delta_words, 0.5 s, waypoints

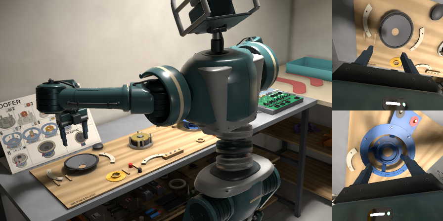R 99 674 1787, 0 100 0, 97 0 -23, 89. L -386 620 1365, 0 100 1, 77 0 63, 77. Base. Camera 776, -2 36 93, 100 6 0

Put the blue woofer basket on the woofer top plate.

R right 2 down 76 away 2 tipaway 0 L right 0 tipaway 0 B500500500
